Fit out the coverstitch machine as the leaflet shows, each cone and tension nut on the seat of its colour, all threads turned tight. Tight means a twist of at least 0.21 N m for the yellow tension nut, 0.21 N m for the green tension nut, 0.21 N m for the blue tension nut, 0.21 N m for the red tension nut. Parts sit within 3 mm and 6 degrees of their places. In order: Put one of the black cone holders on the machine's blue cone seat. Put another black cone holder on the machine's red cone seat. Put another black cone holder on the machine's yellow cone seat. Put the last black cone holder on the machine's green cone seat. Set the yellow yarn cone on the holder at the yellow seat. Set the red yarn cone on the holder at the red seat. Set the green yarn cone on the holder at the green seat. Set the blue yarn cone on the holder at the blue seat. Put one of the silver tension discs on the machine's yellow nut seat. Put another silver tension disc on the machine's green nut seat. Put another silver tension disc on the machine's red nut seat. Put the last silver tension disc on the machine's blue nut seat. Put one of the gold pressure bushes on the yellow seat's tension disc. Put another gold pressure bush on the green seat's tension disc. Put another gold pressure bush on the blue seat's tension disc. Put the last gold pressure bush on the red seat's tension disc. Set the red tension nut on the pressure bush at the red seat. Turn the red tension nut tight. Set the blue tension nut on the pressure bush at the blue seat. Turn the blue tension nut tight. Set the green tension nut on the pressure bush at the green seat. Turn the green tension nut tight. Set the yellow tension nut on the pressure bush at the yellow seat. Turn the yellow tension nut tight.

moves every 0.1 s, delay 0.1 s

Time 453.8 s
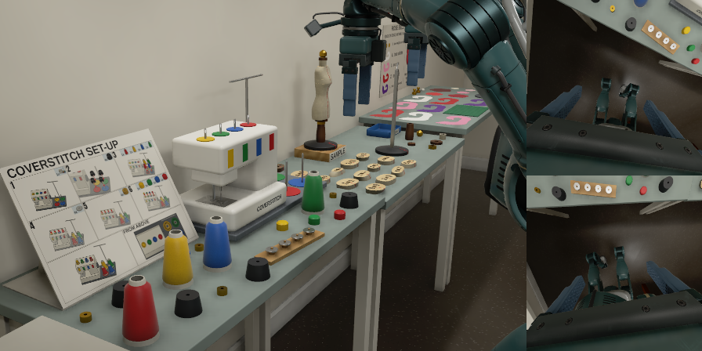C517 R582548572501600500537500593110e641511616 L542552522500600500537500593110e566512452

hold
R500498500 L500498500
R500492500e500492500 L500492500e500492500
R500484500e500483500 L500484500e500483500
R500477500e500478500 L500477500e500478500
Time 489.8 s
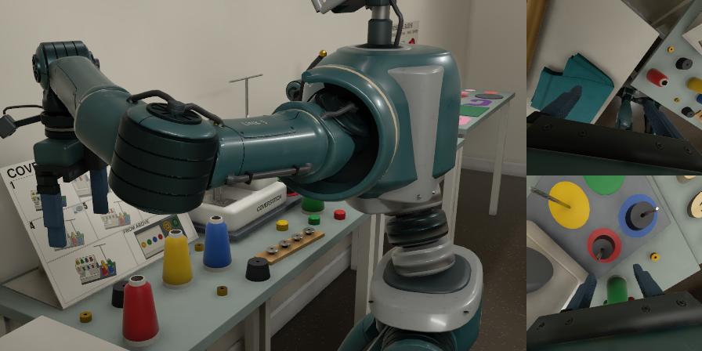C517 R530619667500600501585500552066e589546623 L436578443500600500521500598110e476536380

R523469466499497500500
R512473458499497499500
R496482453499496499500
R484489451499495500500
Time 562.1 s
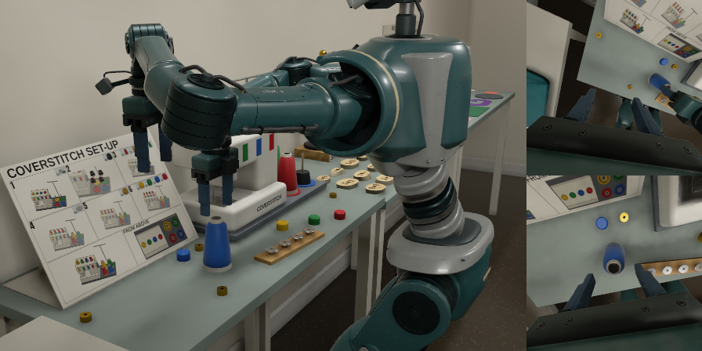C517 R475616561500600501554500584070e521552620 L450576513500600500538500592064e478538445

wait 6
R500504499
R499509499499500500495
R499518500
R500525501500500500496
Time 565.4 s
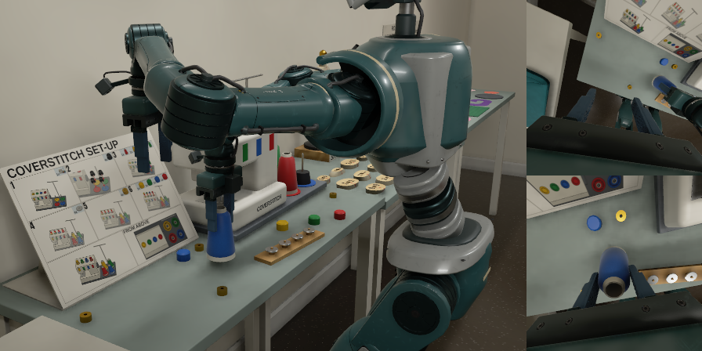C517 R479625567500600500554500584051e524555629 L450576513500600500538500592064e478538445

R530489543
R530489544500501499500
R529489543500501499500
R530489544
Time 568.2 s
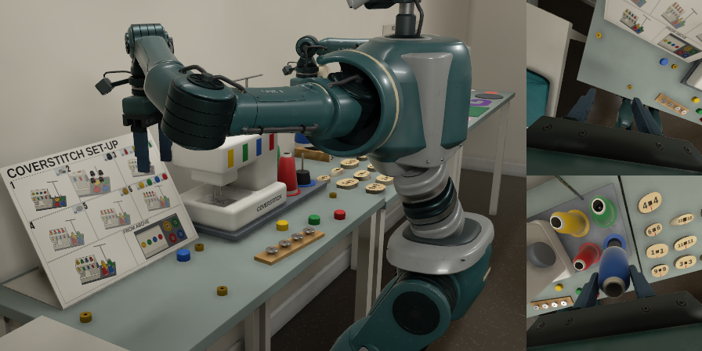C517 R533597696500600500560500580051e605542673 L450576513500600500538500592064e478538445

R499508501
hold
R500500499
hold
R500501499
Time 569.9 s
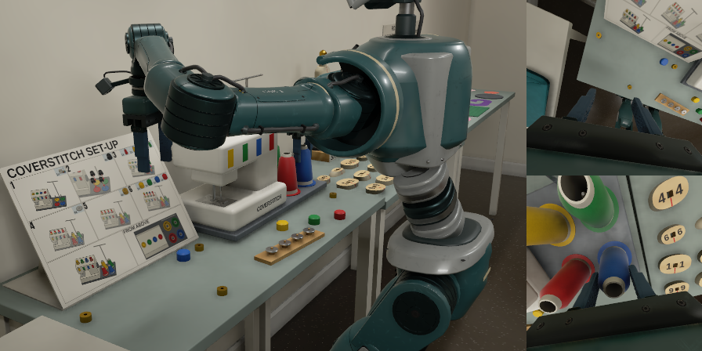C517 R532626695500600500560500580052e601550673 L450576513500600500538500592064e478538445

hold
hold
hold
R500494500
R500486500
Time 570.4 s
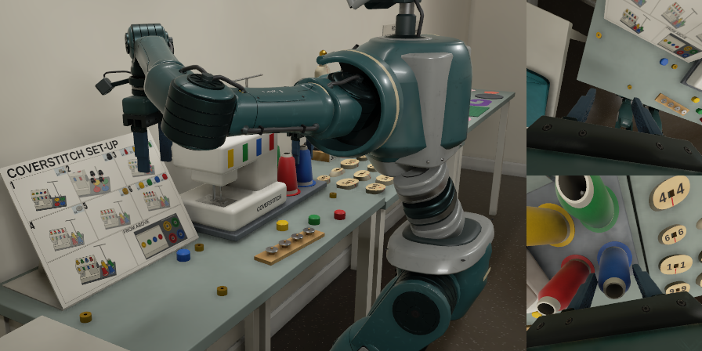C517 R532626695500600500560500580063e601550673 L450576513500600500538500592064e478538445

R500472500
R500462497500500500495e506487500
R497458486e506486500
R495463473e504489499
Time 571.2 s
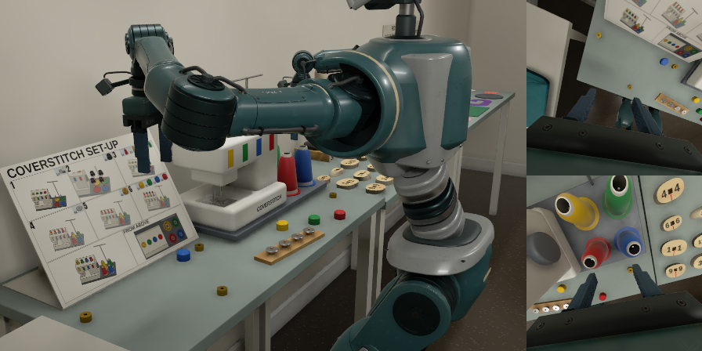C517 R529604680500600500560500580061e604544673 L450576513500600500538500592064e478538445

R489499447499499500495e485497501
R489503446499499500495
R489507448500499500495
R490512449500499500495
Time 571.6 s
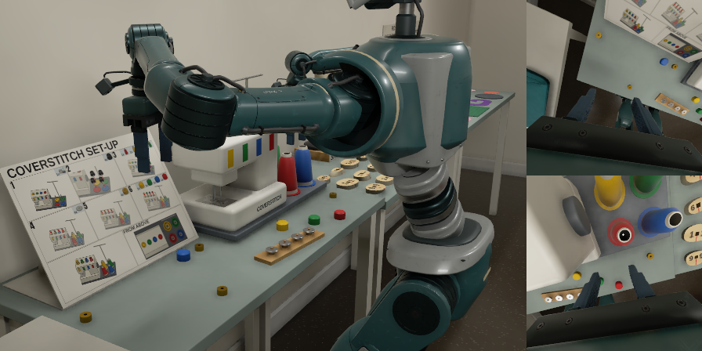C517 R524603655500600500558500581048e595543674 L450576513500600500538500592064e478538445

R489517450499499500495
R490520450499499500495
R490521451499499500495
R490522451
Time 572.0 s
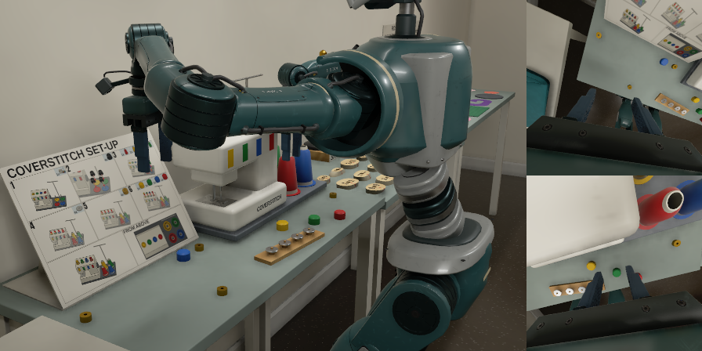C517 R520611633500600500557500582038e581546672 L450576513500600500538500592064e478538445

R490522452500499500500e458510489
R490521451e457511486
R490521452499499501500e458513482
R490522451499499501500e458515479
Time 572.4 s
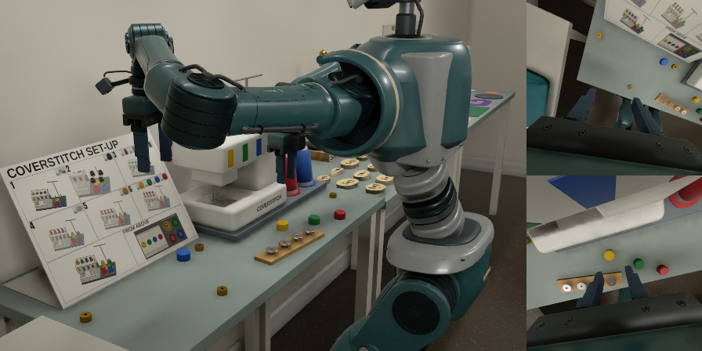C517 R515620613501600500556499583038e562551667 L450576513500600500538500592064e478537445

R490522451
R490521451500499500500
R490521451500498500500
R490520453
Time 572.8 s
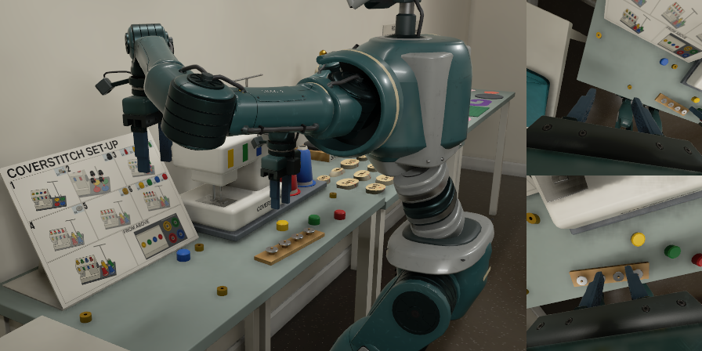C517 R511629592500600500555500583038e545558655 L450576513500600500538500592064e478538445

R491520455
R492518460499499500500
R494513470
R497507482
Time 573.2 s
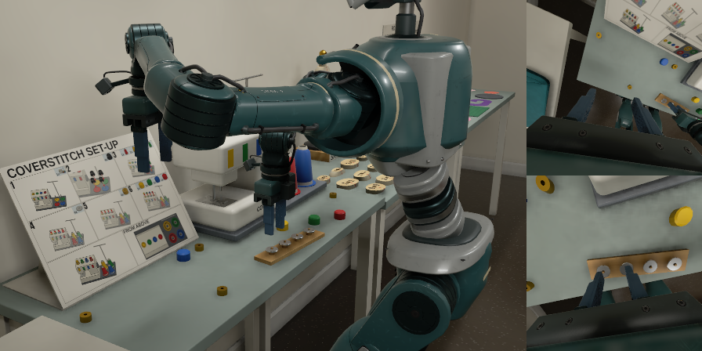C517 R508636576500600500554500584038e536564644 L450576513500600500538500592064e478538445

R498503492
hold
hold
hold
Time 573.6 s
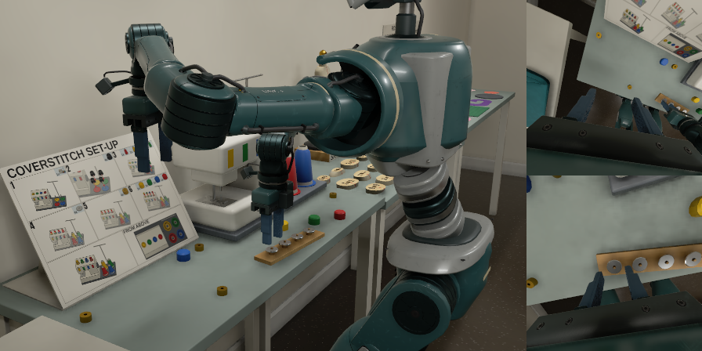C517 R507638571500600500554500584038e533566640 L450576513500600500538500592064e478538445

R500503500
R500507501
R500513501
R500515501
R500513501
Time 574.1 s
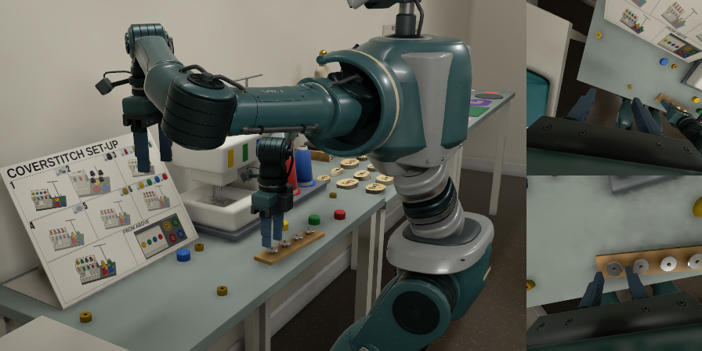C517 R507642571500600500553500585038e534568639 L450576513500600500538500592064e478538445

R500509501
R500505500
hold
hold
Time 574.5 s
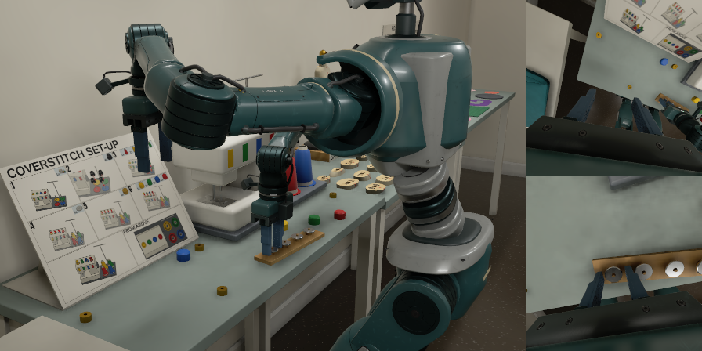C517 R506645572500600500553500585038e534570639 L450576513500600500538500592064e478538445

R500500500500500500492
hold
R500500500500500500492
R500500500500500500492
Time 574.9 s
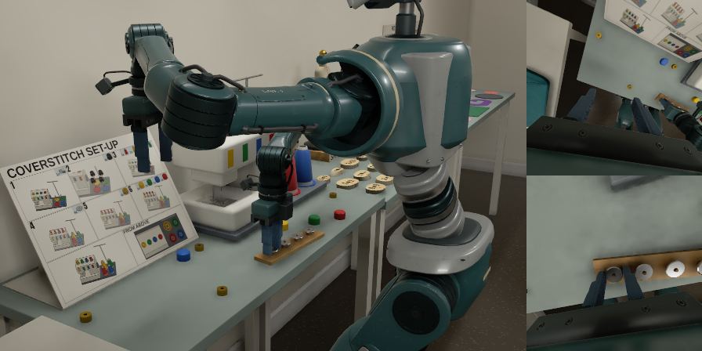C517 R506645571500600500553500585029e534570639 L450576513500600500538500592064e478538445

hold
R500500500500500500492
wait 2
R501494500
R500487501
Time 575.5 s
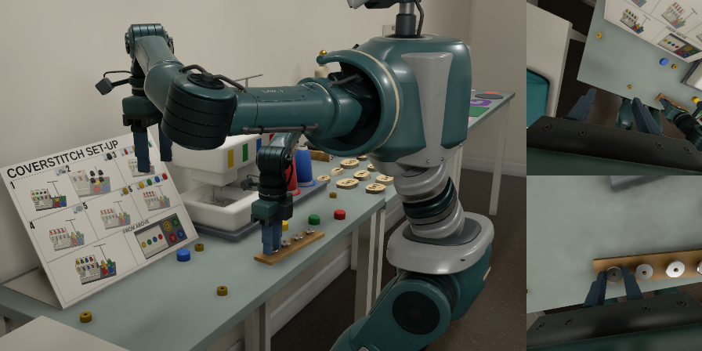C517 R506645571500600500553500585029e534569639 L450576513500600500538500592064e478538445

R497478503
R494471506
R489464511
R484459516
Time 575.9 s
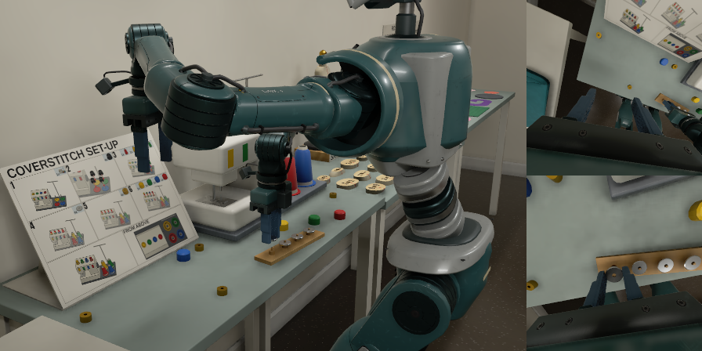C517 R505637573500600500553500584029e534565641 L450576513500600500538500592064e478538445

R482457520
R481456520
R481456521
R481457520
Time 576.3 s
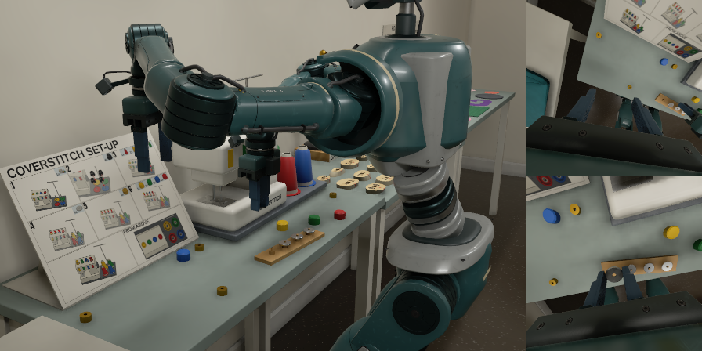C517 R497617581500600499553500585029e536552647 L450576513500600500538500592064e478538445

R480456521
R480456520
R481456520
R481456521
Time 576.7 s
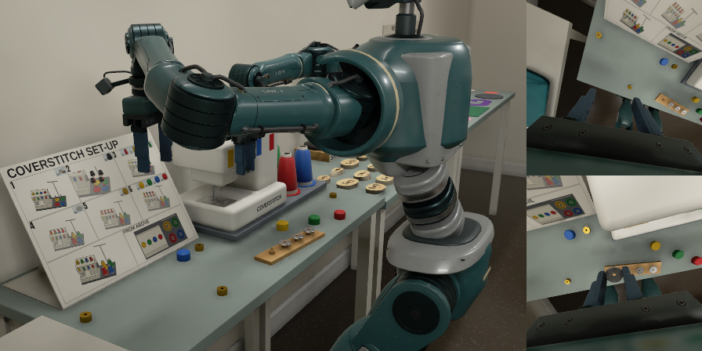C517 R489598590500600499553500585029e537542649 L450576513500600500538500592064e478538445

R481456521
R481458520
R478461523
R475467527
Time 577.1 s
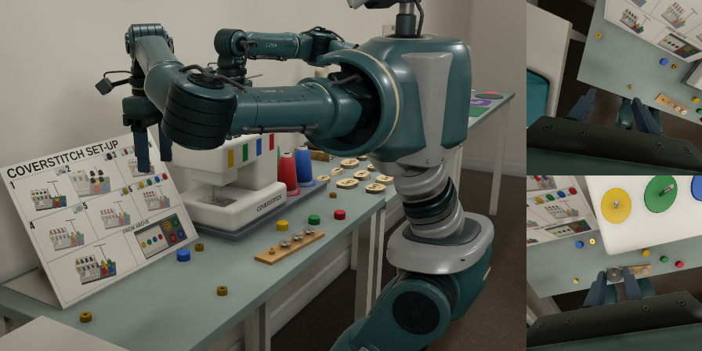C517 R481580599500600499553501585029e538534648 L450576513500600500538500592064e478538445

R470479531
R468491533
R474505528
R482514520
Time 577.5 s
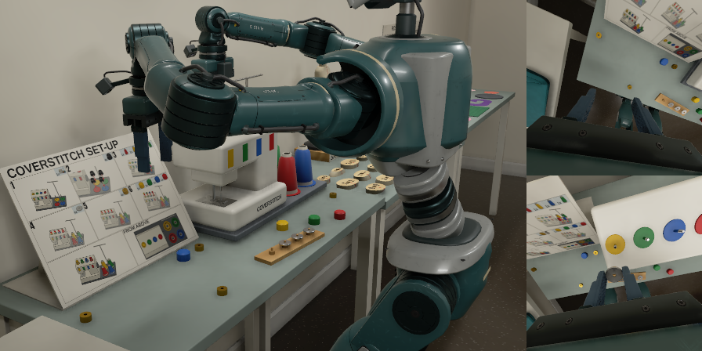C517 R468572612500600499553501585029e535532644 L450576513500600500538500592064e478538445

R491518510
R497516503
R500509500
R500503500
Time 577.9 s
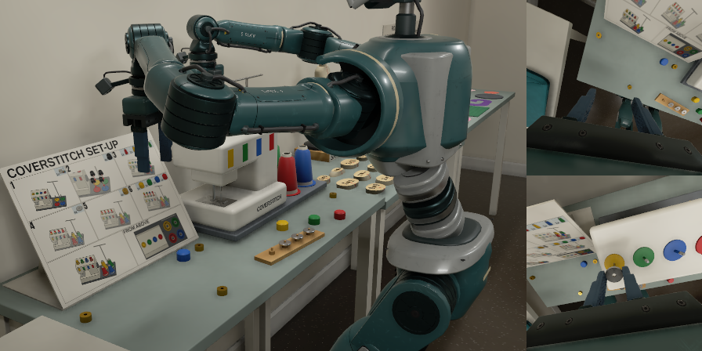C517 R465579616500600500553500585029e534535644 L450576513500600500538500592064e478538445

hold
hold
R501502499
R502505498
R502508498
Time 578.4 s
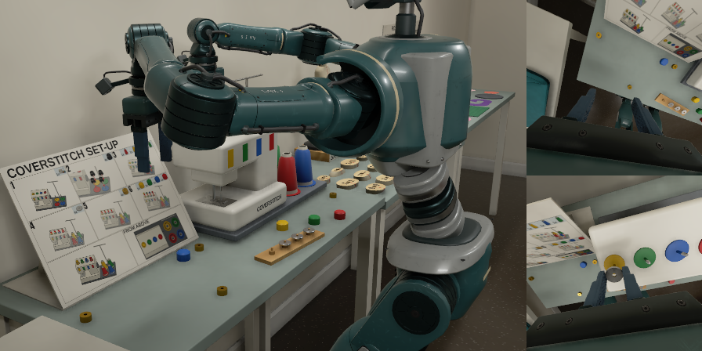C517 R465580615500600500553500585029e535535644 L450576513500600500538500592064e478538445

R500509500
R499508501
R499507501
R500506500
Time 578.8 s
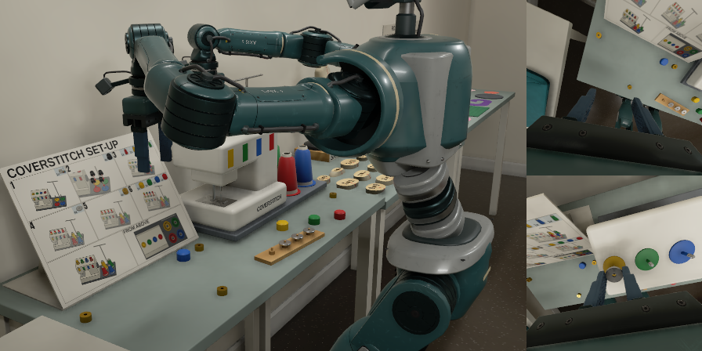C517 R465583616500600499553500585029e535537645 L450576513500600500538500592064e478538445

R500505500
R500503500
hold
hold
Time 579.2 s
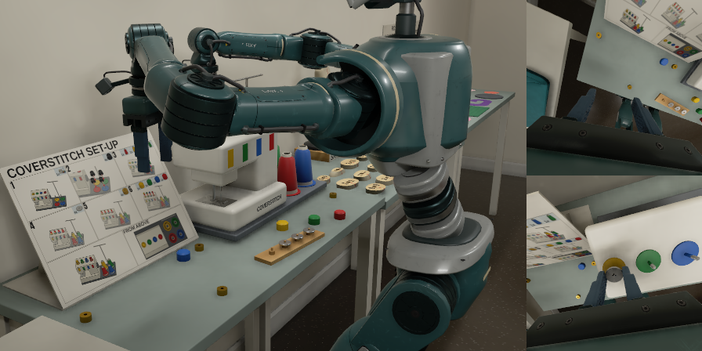C517 R465585616500600500553500585029e535538645 L450576513500600500538500592064e478538445

R500504500
R500509500
R500511500
R500510500500500500510
R500506500500500500509
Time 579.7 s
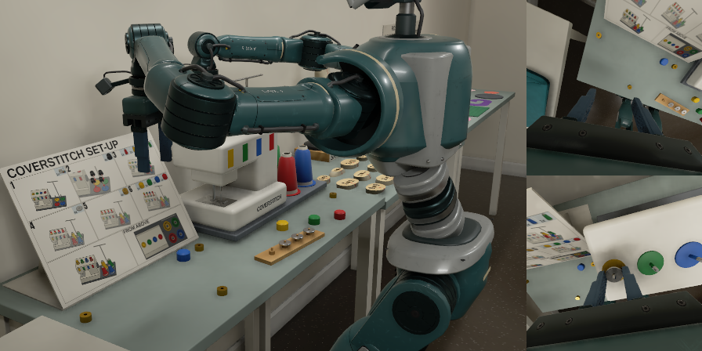C517 R465588616500600500553500585029e535540645 L450576513500600500538500592064e478538445

hold
hold
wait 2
R500495500
R502488498
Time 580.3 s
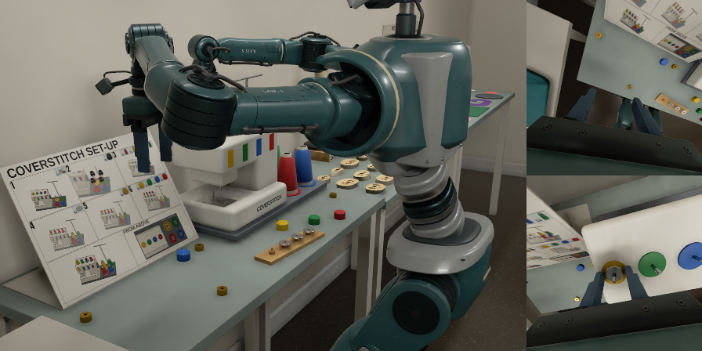C517 R465589616500600500553500585038e535539645 L450576513500600500538500592064e478538445

R511481492
R522480485
R532484478
R538491474
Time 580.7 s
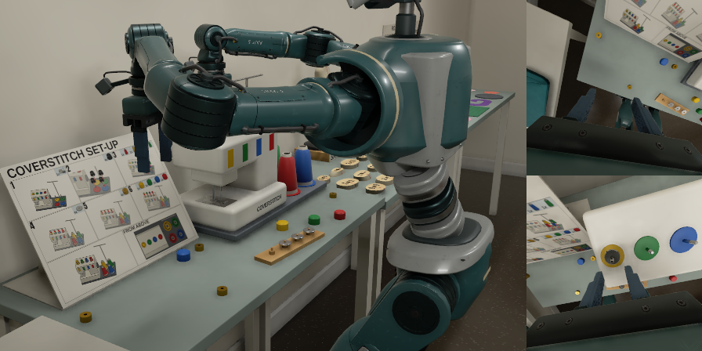C517 R471582611500600500553500585038e536537647 L450576513500600500538500592064e478538445

R539509474
R534526476
R530538478e506515508
R528541480
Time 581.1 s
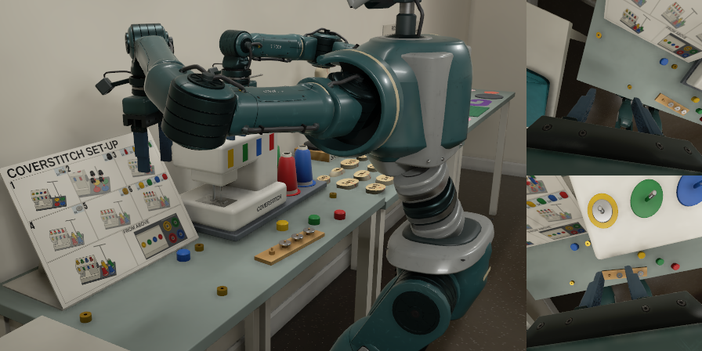C517 R487587601500600500553500585038e541538652 L450576513500600500538500592064e478538445

R528543481
R527543481500500500500
R526542482
R527541481
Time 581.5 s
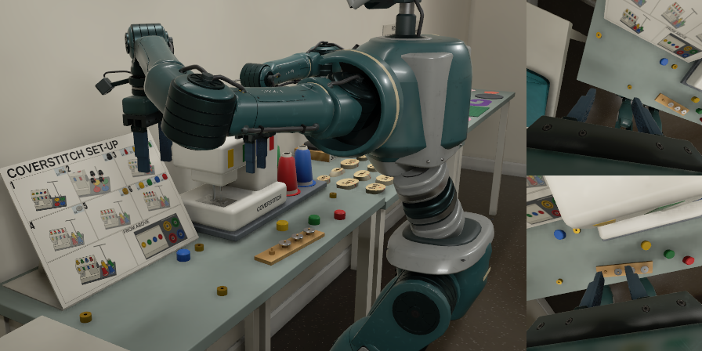C517 R500607591500600500553500584038e542548654 L450576513500600500538500592064e478538445

R527541481
R526541482
R522538484
R518534487
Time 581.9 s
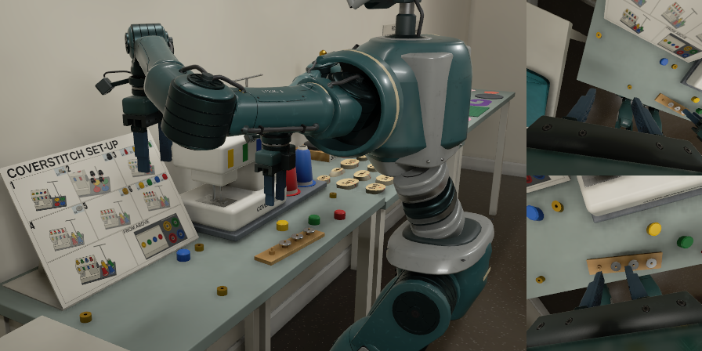C517 R510623585500600500553500584038e542555652 L450576513500600500538500592064e478538445

R512530492
R508529495
R504524498
R501516499
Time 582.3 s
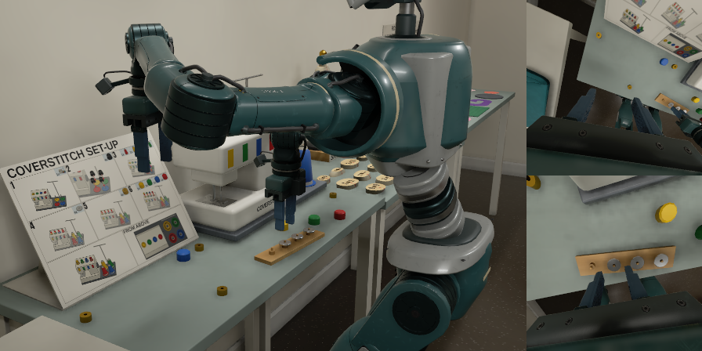C517 R515636581500600500554500584038e542565650 L450576513500600500538500592064e478538445

R500508500
R500503500
hold
hold
R500507500
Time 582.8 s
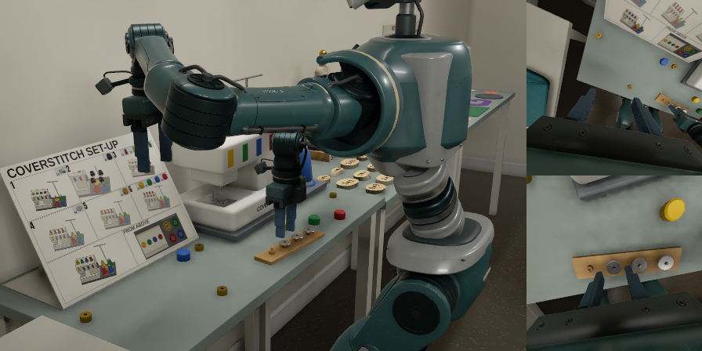C517 R515639581500600500553500585038e542566649 L450576513500600500538500592064e478538445

R500513500
R500516500
R499515500
R499510500
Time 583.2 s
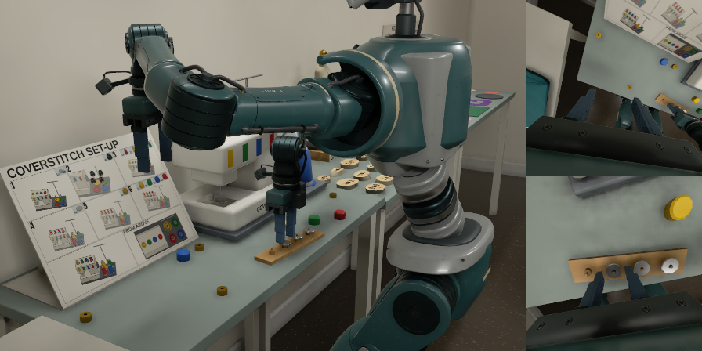C517 R514644581500600500553500585038e542569649 L450576513500600500538500592064e478538445

hold
hold
R500500500500500500492
hold
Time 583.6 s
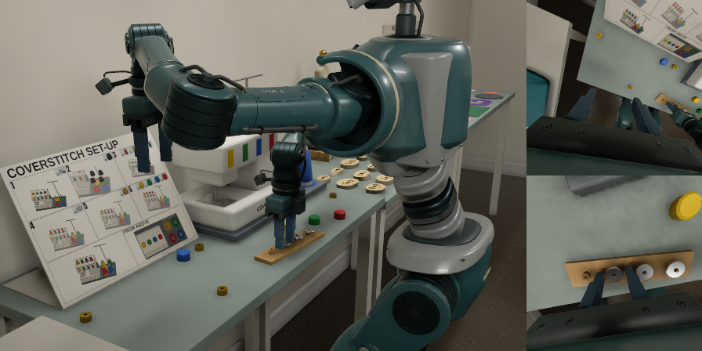C517 R514645581500600500553500585034e542570648 L450576513500600500538500592064e478538445

R500500500500500500492
R500500500500500500492
hold
R500500500500500500492
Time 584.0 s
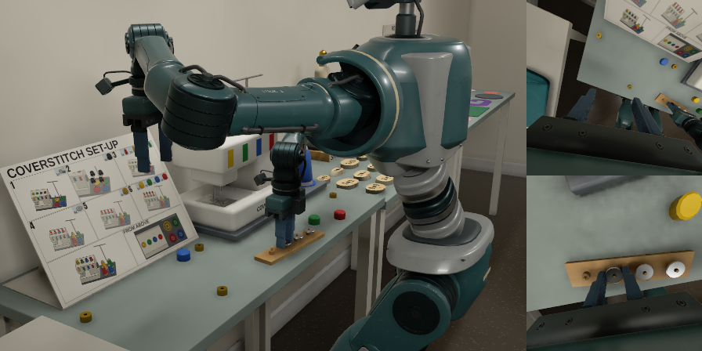C517 R514645581500600500553500585029e542570648 L450576513500600500538500592064e478538445

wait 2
R500494500
R500487500
R498477503
R495470507
R489464513
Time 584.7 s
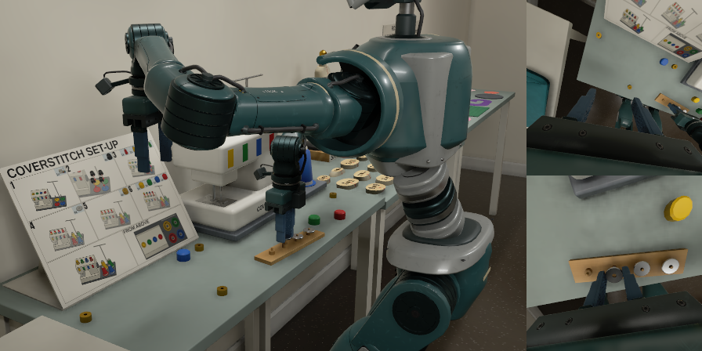C517 R514639582500600500553500585029e542565650 L450576513500600500538500592064e478538445

R485460518
R482458522
R481458522
R481457522
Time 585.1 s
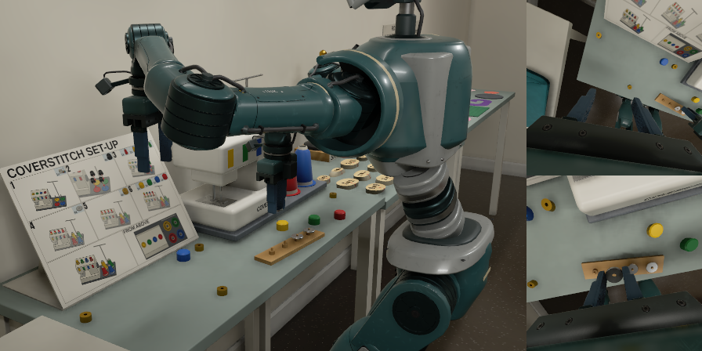C517 R507622590500600500553500585029e545554655 L450576513500600500538500592064e478538445

R482457523
R481457523
R481456523
R481457522
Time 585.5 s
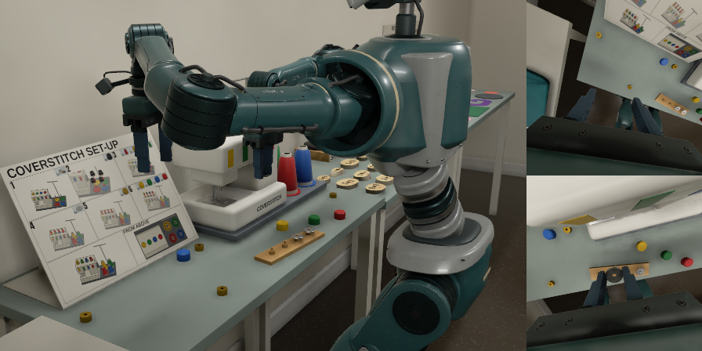C517 R500606598500600500553500585029e547547658 L450576513500600500538500592064e478538445

R482457522
R482458522
R481458523
R478462526
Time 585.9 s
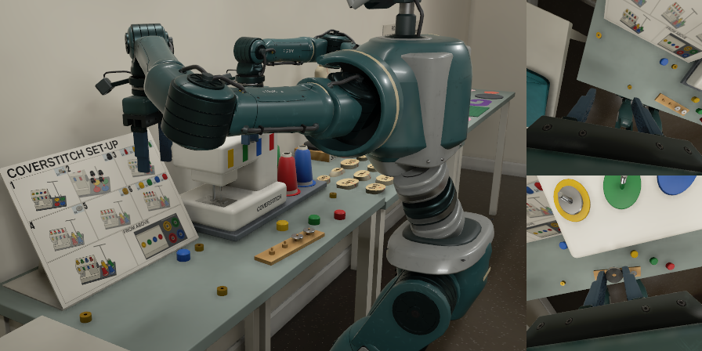C517 R491585609500600500553500585029e548536658 L450576513500600500538500592064e478538445

R475468530
R471480535
R470492535e493495493
R476506529e492500494
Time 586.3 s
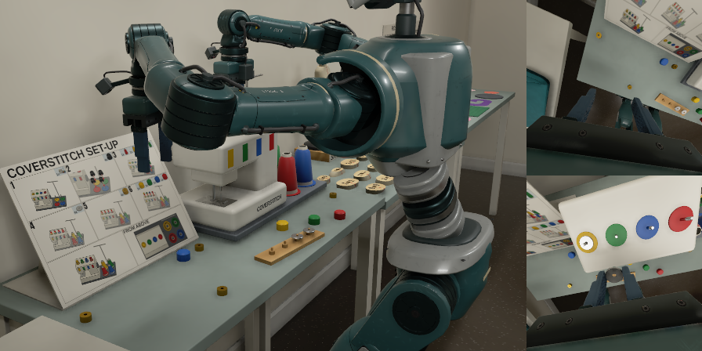C517 R480574622500600499553500585029e546532655 L450576513500600500538500592064e478538445

R483515520
R491518511
R497514504
R500509500
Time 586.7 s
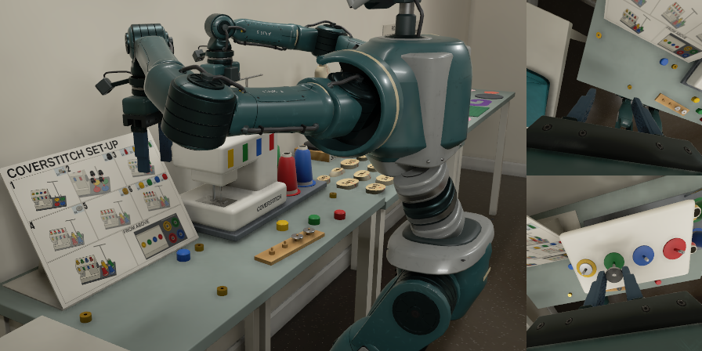C517 R474579630500600500553500585029e545535655 L450576513500600500538500592064e478538445

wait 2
R500500500
hold
R500502500
R500504499
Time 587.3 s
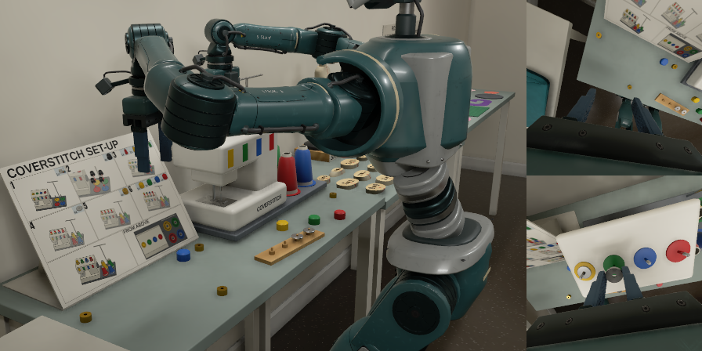C517 R474581629500600500553500585029e545535655 L450576513500600500538500592064e478538445

R500505499
R500505500
R499505501
R499506501
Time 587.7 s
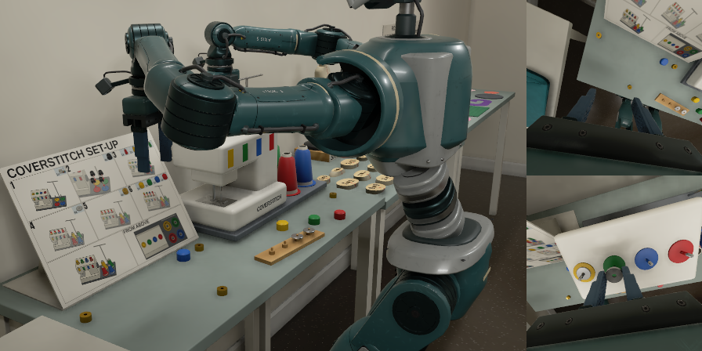C517 R474583629500600500553500585029e545536655 L450576513500600500538500592064e478538445

R499506500
R500505500
R500503500
hold
